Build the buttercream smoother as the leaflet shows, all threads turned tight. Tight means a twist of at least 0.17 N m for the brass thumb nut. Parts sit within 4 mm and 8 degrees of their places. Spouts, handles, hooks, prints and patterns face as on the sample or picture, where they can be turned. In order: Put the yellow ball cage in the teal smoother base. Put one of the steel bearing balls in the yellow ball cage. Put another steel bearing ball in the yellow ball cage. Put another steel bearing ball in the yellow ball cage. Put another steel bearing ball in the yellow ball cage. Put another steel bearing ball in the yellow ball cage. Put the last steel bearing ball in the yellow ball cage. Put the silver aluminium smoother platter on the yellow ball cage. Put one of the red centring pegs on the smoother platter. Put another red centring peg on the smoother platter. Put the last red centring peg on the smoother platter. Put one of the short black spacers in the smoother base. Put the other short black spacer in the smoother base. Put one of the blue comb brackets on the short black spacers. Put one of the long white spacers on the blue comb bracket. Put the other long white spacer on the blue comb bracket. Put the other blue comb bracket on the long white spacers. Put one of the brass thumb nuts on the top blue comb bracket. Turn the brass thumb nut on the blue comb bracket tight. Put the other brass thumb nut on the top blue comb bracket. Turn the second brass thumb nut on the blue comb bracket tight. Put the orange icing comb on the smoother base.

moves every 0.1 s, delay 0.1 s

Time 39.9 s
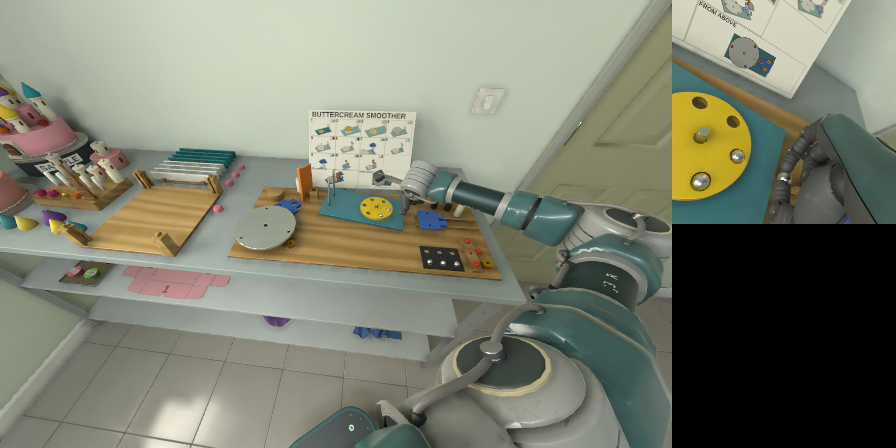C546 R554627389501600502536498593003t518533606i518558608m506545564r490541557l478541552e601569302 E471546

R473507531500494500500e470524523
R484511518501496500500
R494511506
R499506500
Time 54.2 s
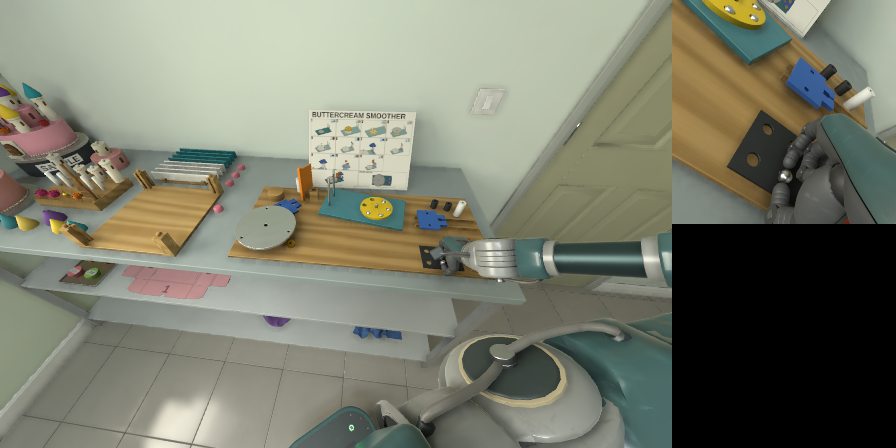C546 R576638341499600503510497599007t518531606i518563607m507543574r490540566l479539560e615534269 E471546

Rt500501501
Rt500502501i501495501
Rt500499500i500499500
Rt500502498i500498498m500500498r500500499l500500499
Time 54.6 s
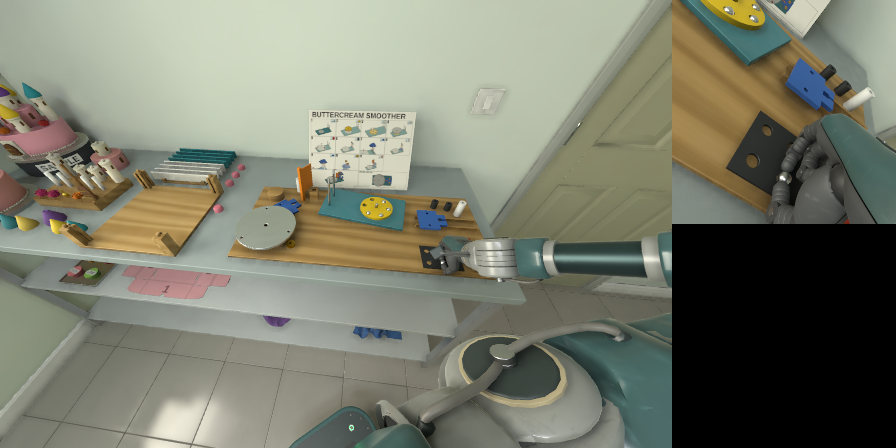C546 R576638341499600503510497599004t518532607i519558608m507543574r490540566l479539560e615534268 E471546

Ri500498498m500500497r500500497l501500497
R499499499t500504499i500497499m500500497
R499493499m500500497r500500497l501501497
R497486502i501496499m500500497r500500497
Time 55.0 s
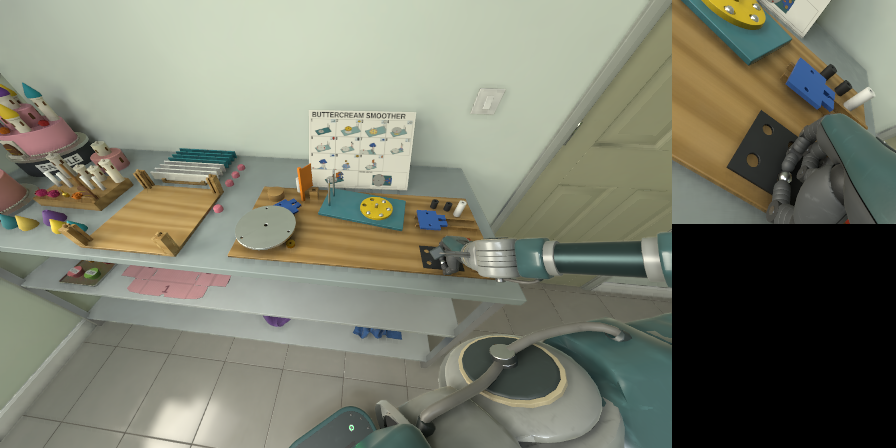C546 R576638340499600503510497599003t518533606i518558608m507543571r490540563l479539557e615534268 E471546

R489479514500501500500i501495498m500500497l500500498e498496504
R480477527500502500500m500500497r500500497l500500498e498504515
R473481540499503500500e498517527
R469487546499504500500m500500497r500501498l500501498e495528538
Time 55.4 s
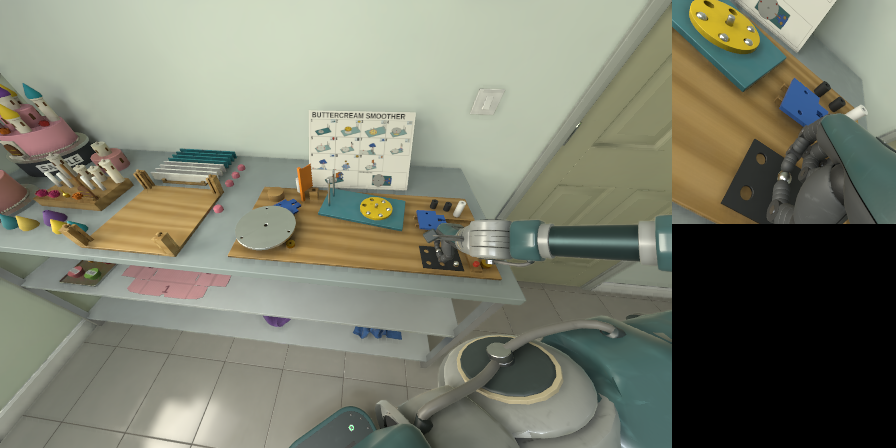C546 R571630348499600503511497599003t518533606i518558608m507544567r490540560l479540554e614533270 E471546

R466491549500504500500e494538541
R466492549501504500500
R466491549501504500500m500501499r500501499
R466491549501504500500
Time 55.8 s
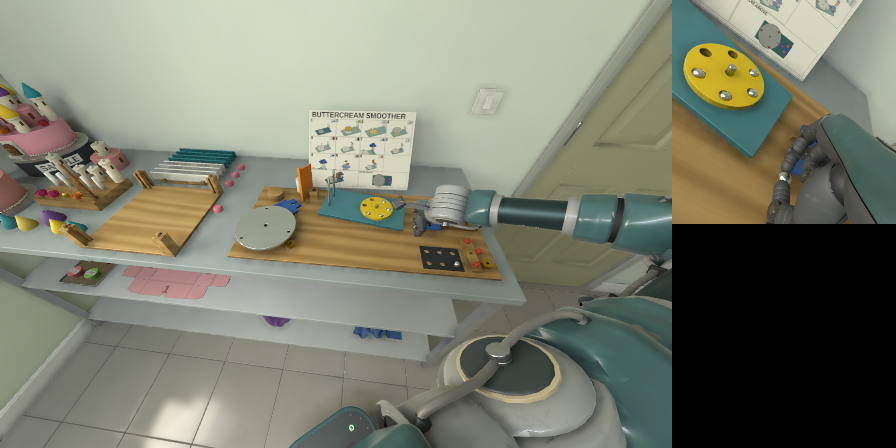C546 R558627367499600503517498599003t518533606i518558608m507544565r490541558l478541553e612546285 E471546

R466491549501504500500
R466492549500504500500
R467493549500504499500
R467498548501504499500
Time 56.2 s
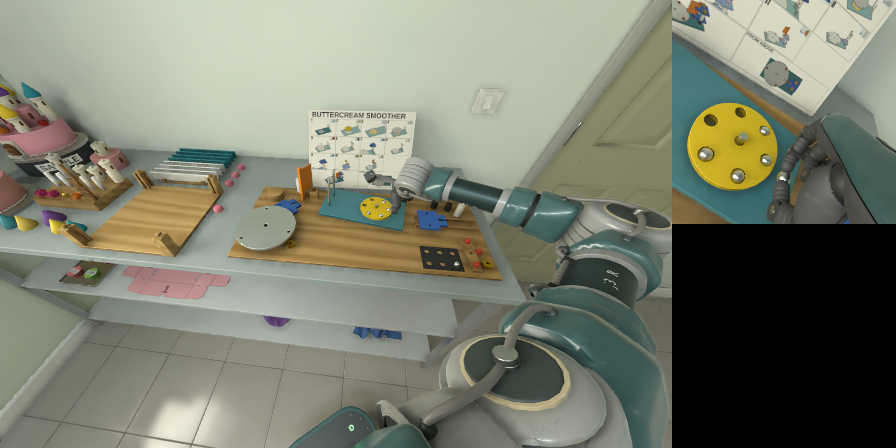C546 R543623390499600502523498597003t518533606i518558608m507544564r490541558l478541552e598569306 E471546

R470508544501504500500
R475517537501503500500
R485520523
R493517509502501499500
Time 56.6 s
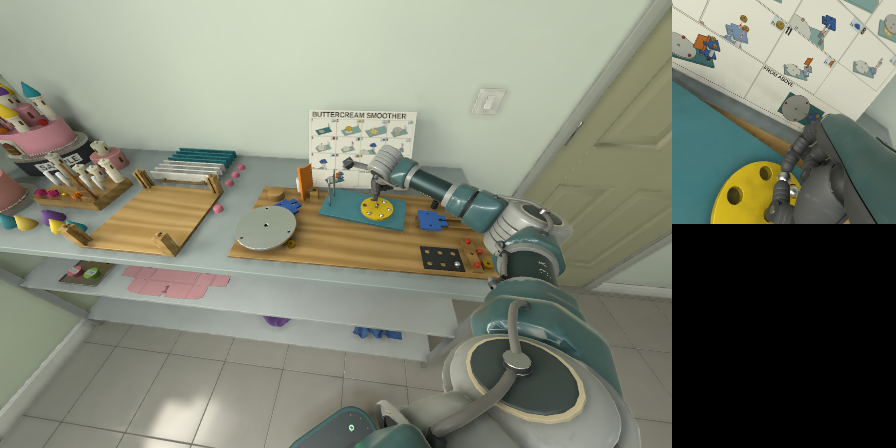C546 R534627404500600502527499596003t518533606i518558608m507544564r490541558l478541552e585578315 E471546

R500510501
hold
hold
hold
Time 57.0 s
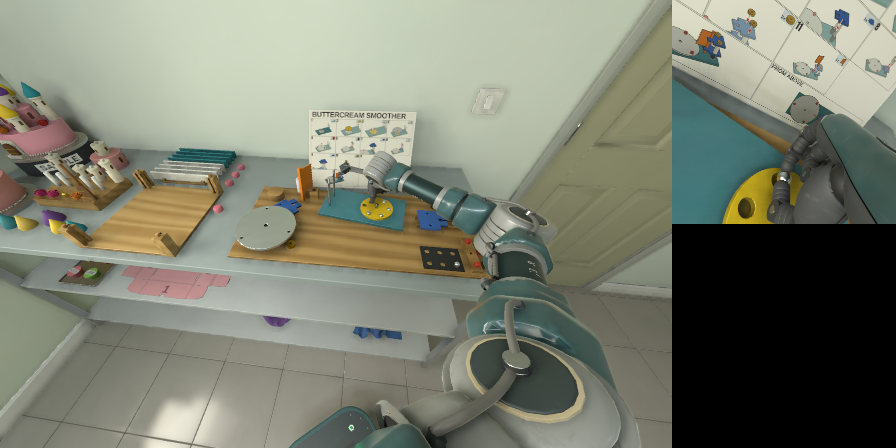C546 R533631406500600503527497596003t518533606i518558608m507544564r490541558l478541552e582580317 E471546

hold
hold
R500499498
R500498497
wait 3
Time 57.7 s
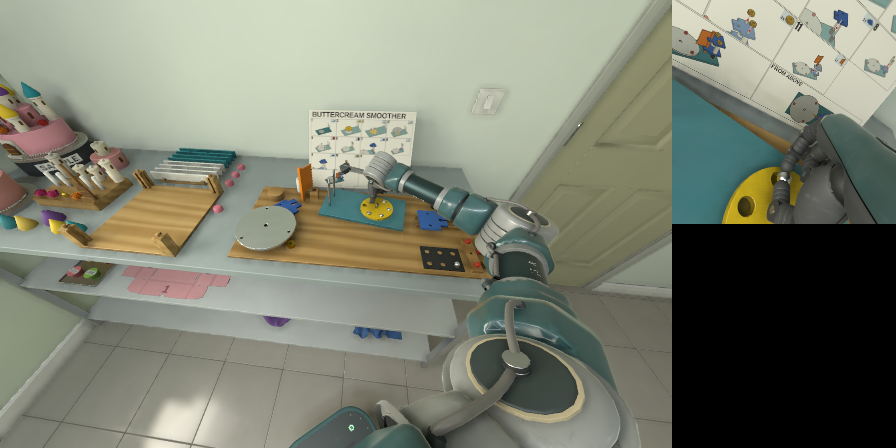C546 R533631406500600503527497596003t518533606i518558608m507544564r490541558l478541552e582580317 E471546

R499503499
R499506500
R499505500
hold
hold
